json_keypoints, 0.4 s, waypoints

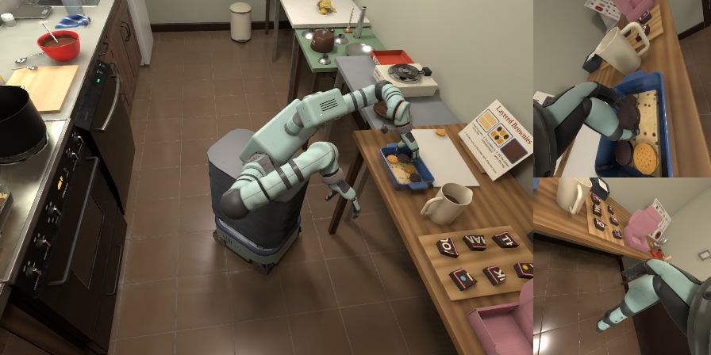R 499 -255 1041, 0 0 -100, 100 0 0, 81, tips 13 -10 103, 18 89 104, 3 90 105. L 574 185 955, 0 0 -100, -99 14 0, 38, tips 13 -13 104, 17 -64 105, 3 -64 105. Base. Camera 636 -908 1858, -36 55 -75, 81 59 4
{"right": {"points": [499.4, -255.3, 1160.6, 448.9, -255.3, 1040.7, 549.5, -255.3, 1040.5], "thumb": [12.6, -10.3, 103.3], "index": [17.8, 89.0, 104.3], "middle": [3.4, 89.6, 105.3]}, "left": {"points": [574.0, 185.4, 1075.4, 545.4, 188.9, 955.3, 603.3, 181.0, 955.5], "thumb": [13.1, -12.7, 104.3], "index": [17.3, -63.7, 105.1], "middle": [3.2, -63.8, 105.5]}, "base": [0.0, 0.0, 0.000]}

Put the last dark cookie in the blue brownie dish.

{"right": {"points": [499.2, -255.1, 1160.7, 448.8, -255.2, 1040.7, 549.4, -255.1, 1040.6]}, "left": {"points": [575.2, 184.3, 1066.1, 554.1, 186.9, 946.0, 597.2, 181.1, 946.1], "thumb": [12.1, -19.7, 104.3], "index": [17.5, -60.4, 104.9], "middle": [3.4, -61.5, 104.3]}}
